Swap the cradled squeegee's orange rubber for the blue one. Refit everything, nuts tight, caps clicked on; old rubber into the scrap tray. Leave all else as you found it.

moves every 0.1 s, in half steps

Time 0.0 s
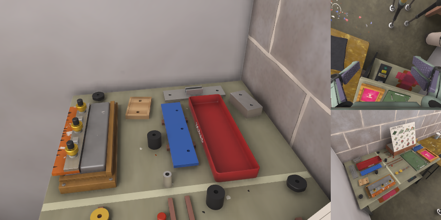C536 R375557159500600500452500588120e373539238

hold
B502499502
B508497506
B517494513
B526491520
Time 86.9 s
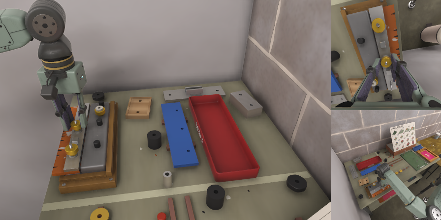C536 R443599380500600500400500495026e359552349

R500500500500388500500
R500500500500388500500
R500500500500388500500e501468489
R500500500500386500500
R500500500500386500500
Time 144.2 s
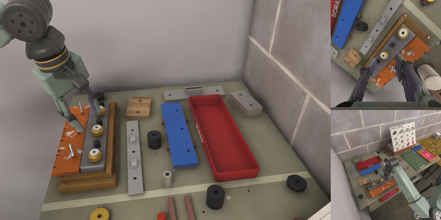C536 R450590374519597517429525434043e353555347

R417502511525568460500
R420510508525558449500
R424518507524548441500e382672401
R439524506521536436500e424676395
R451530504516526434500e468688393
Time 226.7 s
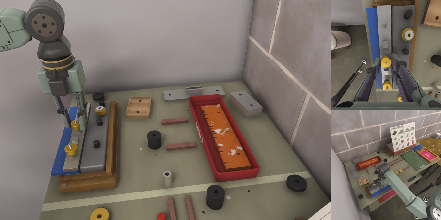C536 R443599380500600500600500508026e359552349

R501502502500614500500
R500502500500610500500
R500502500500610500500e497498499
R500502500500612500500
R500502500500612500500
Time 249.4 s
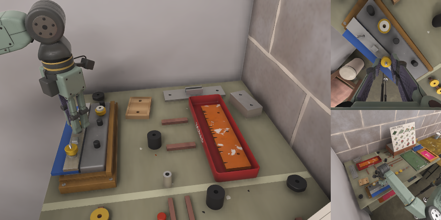C536 R443600380500600500574500433026e359555350

R501502502500614500500e499492498
R500502500500612500500
R500502500500610500500
R502502499500612500500e499492498
R502500499500612500500
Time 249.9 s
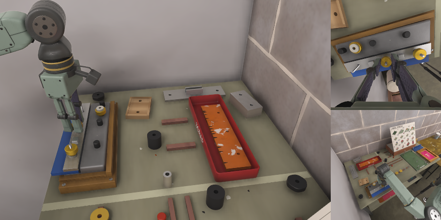C536 R443600380500600500477500403026e359555349

R500502500500612500500
R500502500500612500500e501508502
R500500500500614500500e499488496
R500500500500612500500
R500500500500612500500
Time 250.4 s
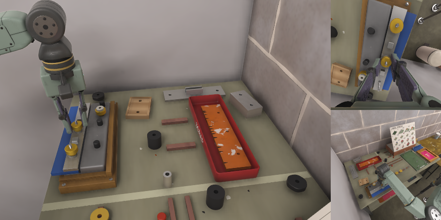C536 R443600380500600500404500474026e360555350

R500500500500612500500e500500500
R500502500500612500500e499486496
R499502498500614500500
R500500500500612500500
R500500500500608500500
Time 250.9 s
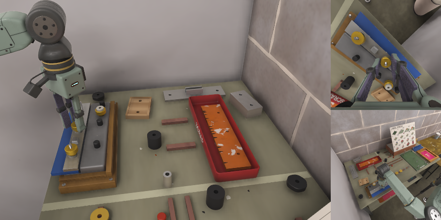C536 R443600380500600500429500570026e360556350

R502500499502568499500
hold
hold
R500500500498502501500
hold
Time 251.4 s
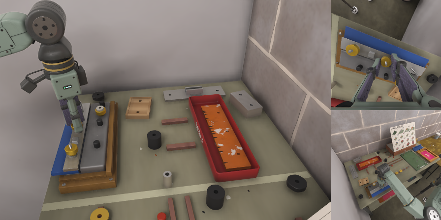C536 R443600380500600500453500588026e360557350

hold
R500500500500500500510
hold
hold
hold
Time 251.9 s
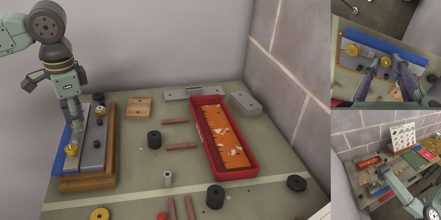C536 R443600380500600500453500588036e360557350

R500498500500498500500
R500490500500484500500
R500480500500464500500
R501470504500434500500
R506468511500406500493
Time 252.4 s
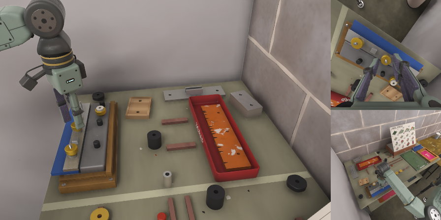C536 R443596380500600500430500571036e360554350

R512476517500394500500
R517488524500392500500
R518494528500390500500
R516496528502390499500
R516498528502390499500
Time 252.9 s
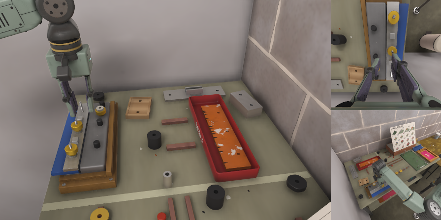C536 R447592387500600500403500477029e367547349

R518500528500390500500
R518502528500394500500
R518504528502392499500
R516506528502390499500e527482497
R515506527500396500500
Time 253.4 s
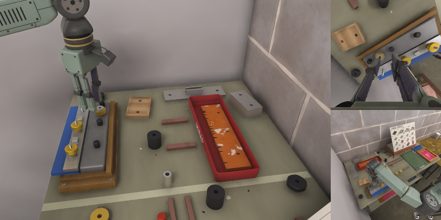C536 R451593394500600500460500408029e375543349

R513504519502420499500
R508506512502450499500
R504508505500476500500
R501510502
R500508500
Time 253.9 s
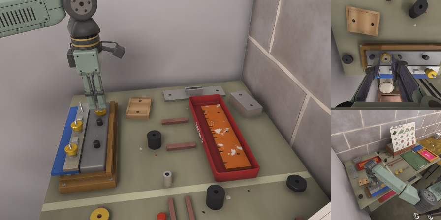C536 R454595397500600499513500401029e378542349

hold
hold
hold
R500508500
R500516500
R500518500
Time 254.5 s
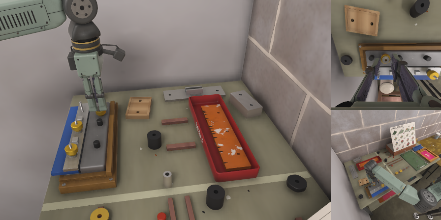C536 R454597397500600500512500401029e378543349

R500514500
R500508500
R500504500
hold
R500500500502500499487
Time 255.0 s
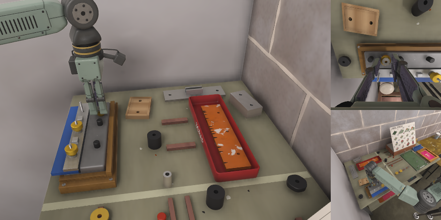C536 R454599397500600500512500401029e378544350

hold
hold
hold
hold
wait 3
R500492500
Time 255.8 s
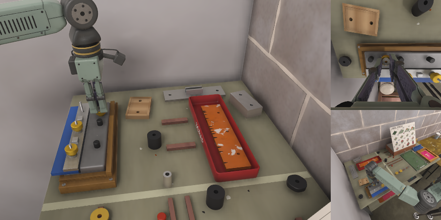C536 R454599397500600500512501401018e377544350

R496482501
R475474506
R450474515
R437482519
R441492518
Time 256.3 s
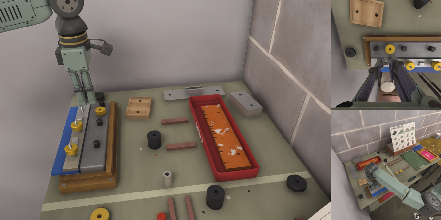C536 R447594400500600501512501401018e371542348

R463502510
R488506502
R500506500498500501500
hold
hold
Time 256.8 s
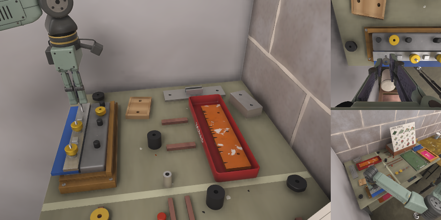C536 R440594401500600500512500401018e368542348

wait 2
R500502500
R500506500
R500508500
R500510500
R500510500
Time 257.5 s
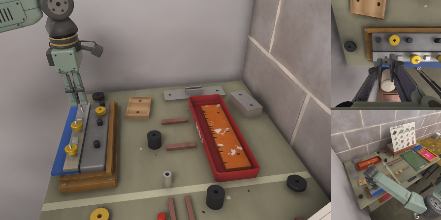C536 R440596401500600500512500401018e368543348

hold
hold
hold
R500512500
R500522500
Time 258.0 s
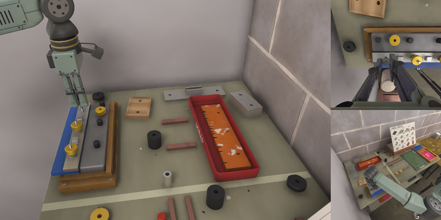C536 R440597401500600500512500401018e368544348

R500528500
R500526500
R500520500
R500512500
R500506500
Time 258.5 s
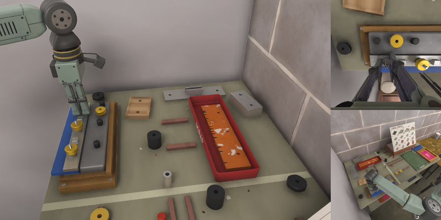C536 R440603401500600500512500401018e367546349

hold
hold
R500500500500500500510
hold
hold
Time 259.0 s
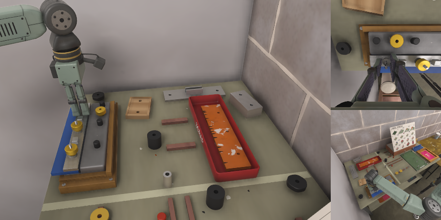C536 R440603401500600500512500401025e367546349

hold
R500492500
R500478500
R500464500500500500508
R500458500
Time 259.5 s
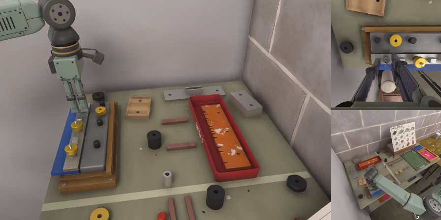C536 R440599401500600500512500401028e367544348

R516464497
R540476488
R558492485
R562508483
R546518487
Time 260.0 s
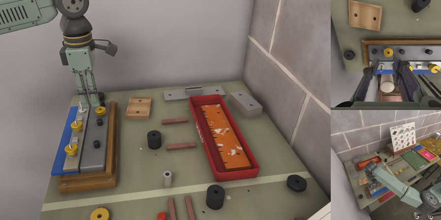C536 R449594399500600500512500401036e376542349

R523520494
R506516498
hold
R498500501
hold
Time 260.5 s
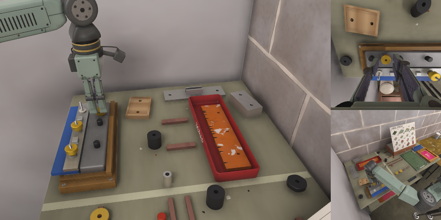C536 R454597398500600500512500401036e378544350

hold
R500510500
R500518500
R500518500
R500512500
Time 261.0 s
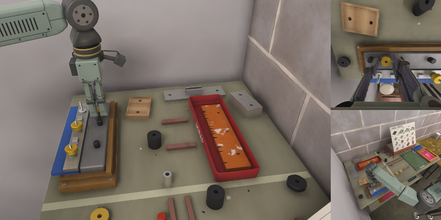C536 R454600398500600500512500401036e377545350

R500508500
hold
R500502500
R500502500500500500479
hold
hold
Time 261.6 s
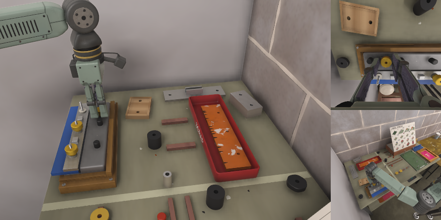C536 R454601398500600500512500401030e377546350

hold
hold
hold
hold
hold
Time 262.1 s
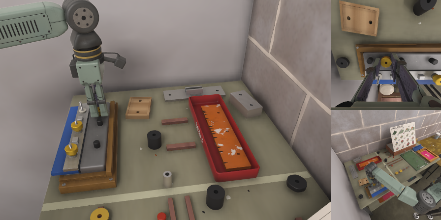C536 R454601398500600500512500401026e377546350

hold
hold
R500488500
R500476500500498500500
R500466500500482500500
R500462500500462500500
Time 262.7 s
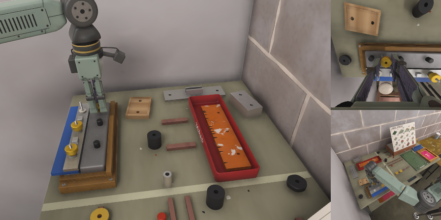C536 R454597398500600500518500402026e378544350

R498464501500430500500
R492470501500402500500e498488494
R486480503500388500500e492490494
R481492506500384500500e485502499
R479496507500384500500e483502499
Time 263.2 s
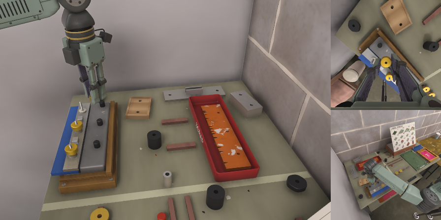C536 R451590398500600500587500451026e377540348

R477498506500384500500e484494495
R477496506500386500500e482502498
R479498505500388500500e485502499
R479500505498384501500e485494494
R479500505498384501500e484502497
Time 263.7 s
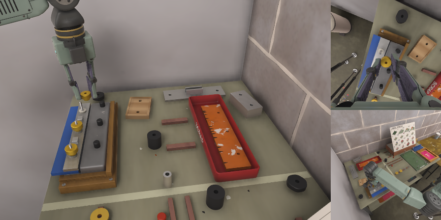C536 R445590400500600500583500556026e372540347

R479500505500388500500e485502499
R479502505500384500500e484496495
R484500503500384500500e489502499
R492500503500392500500e494502500
R496506501500416500500
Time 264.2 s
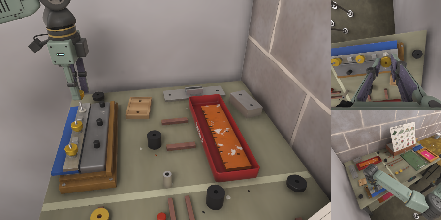C536 R440590401500600500491500600026e369540347

R498508501500448500500
R498506501500474500500
R500504500500492500500
hold
hold
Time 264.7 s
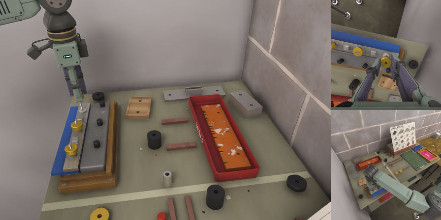C536 R440592401500600500467500594026e369539346

hold
R500500500
R500502500
R500506500
R500508500
R500508500
R500508500
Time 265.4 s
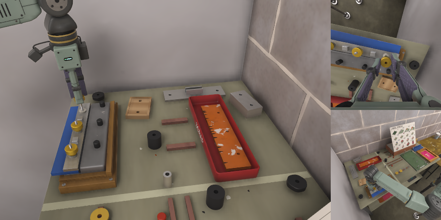C536 R440594401500600500467500594026e368540347

hold
hold
hold
R500508500
R500518500
R500522500
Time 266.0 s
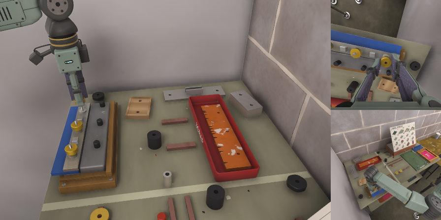C536 R440596401500600500467500594026e368541347

R500518500
R500512500
R500508500500506500500
R500504500500546500500
R500502500500588500500
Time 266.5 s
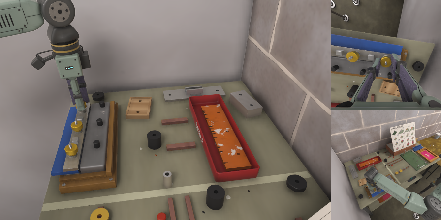C536 R440599401500600500473500596026e367543348

R500502500500608500500
R498502501500612500500
R498502501500610500500
R498502501500612500500
R498502501500612500500
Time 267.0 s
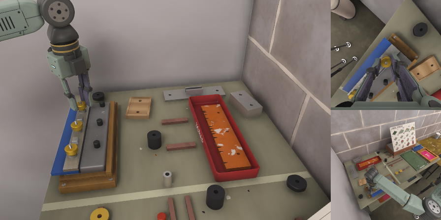C536 R440599401500600500568500574026e367548349

R500502500500610500500
R501502502500612500500
R501500502500612500500
R501500502502612499500
R501500502502612499500
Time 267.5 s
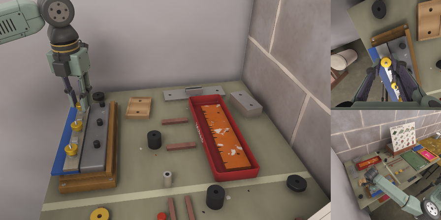C536 R440599401500600500594500467026e366552350

R501500502500610500500
R501500502500612500500
R501500502502610499500
R501500502500610500500
R501500502500612500500
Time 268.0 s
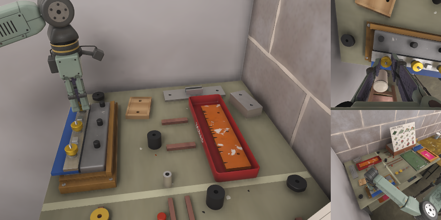C536 R440599401500600500519500402026e367555351

R501500502502612499500
R500500500500610500500
R502500499500610500500
R502500499500610500500e499490496
R500500500500610500500
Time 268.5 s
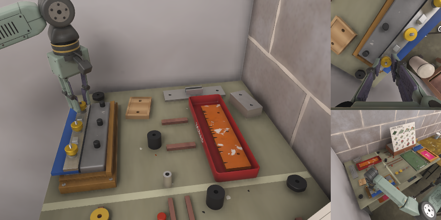C536 R440599401500600500423500436026e367556352

R500500500500610500500
R500498500500612500500
R499498498500610500500
R499498498500612500500
R499498498500612500500
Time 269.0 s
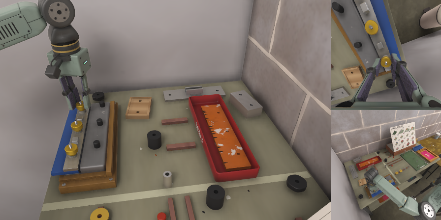C536 R440599401500600500406500534026e367557352

R500498500500604500500
R500498500500564500500
hold
hold
hold
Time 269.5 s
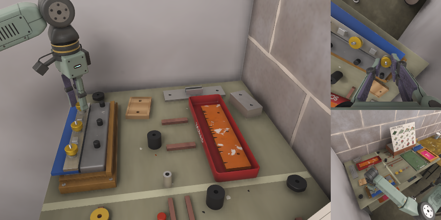C536 R440599401500600500434500575026e367558352

R500498500500450500510
R500498500500402500506
R500498500500382500500
R500502500500382500500
R500502500499382498500
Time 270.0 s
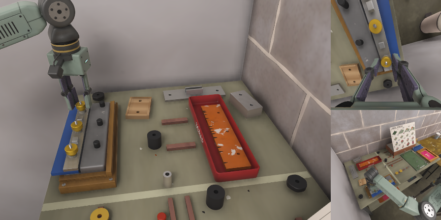C536 R440599401500600500400500503032e367556352

R500500500499384498500
R498500501500384500500
R500500500500382500500
R500500500500380500500
R500500500500384500500
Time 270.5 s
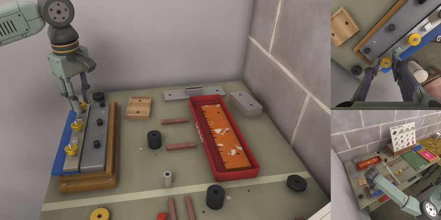C536 R440599401500600500453500412032e367553351

R500500500500382500500
R500500500500380500500
R500500500499382498500
R500498500499380498500
R500500500500384500500
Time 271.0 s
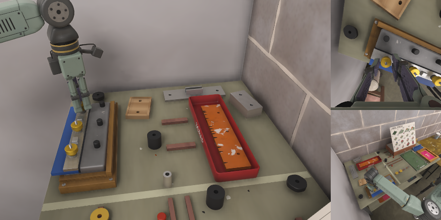C536 R440599401500600500559500419032e366549350

R500500500500382500500
R499500498500382500500
R498500501500380500500
R500500500500380500500
R502500499499382498500
